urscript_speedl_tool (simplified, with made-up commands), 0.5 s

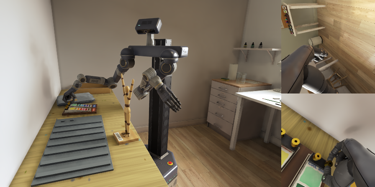R -603 482 1380, 0 100 0, -98 0 -21, 2, tips 17 35 106, 19 60 108, 7 44 64, -10 41 57, -22 41 52. L 205 348 994, 69 65 31, -15 -29 95, 96, tips 15 12 123, 21 -106 124, 4 -106 125, -13 -107 122, -28 -104 102. Base. Camera 533, 0 27 96, 100 -1 0

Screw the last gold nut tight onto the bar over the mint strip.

right: speedl(in_tool([0.003, -0.002, -0.001, 0.00, -0.01, 1.80]), a=5)
right: rq_move(255)
right: set_thumb([-0.002, -0.007, 0.003])
right: set_index([-0.003, 0.006, 0.003])
right: set_middle([0.000, 0.002, -0.003])
right: set_ring([0.000, 0.002, -0.002])
right: set_little([-0.001, 0.002, -0.002])
left: speedl(in_tool([0.000, 0.000, 0.000, 0.00, 0.00, 0.00]), a=5)
left: rq_move(0)
left: set_thumb([0.000, 0.000, 0.000])
left: set_index([0.000, 0.000, 0.000])
left: set_middle([0.000, 0.000, 0.000])
left: set_ring([0.000, 0.000, 0.000])
left: set_little([0.000, 0.000, 0.000])
set_base([0.000, 0.000, 0.000])
